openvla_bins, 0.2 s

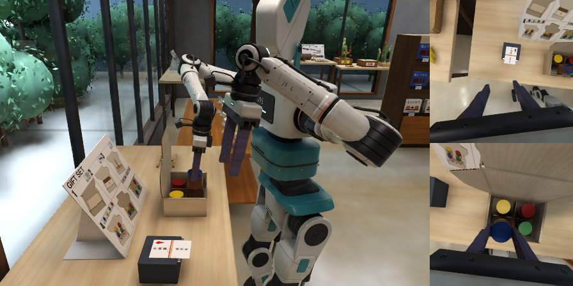R -77 118 1187, -15 92 36, -3 -37 93, 57. L 35 52 772, -18 93 32, -27 -36 89, 66. Base. Camera 703, 1 -93 -37

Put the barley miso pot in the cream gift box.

128 144 134 128 128 128 93 128 128 128 128 128 128 131 128 128 128
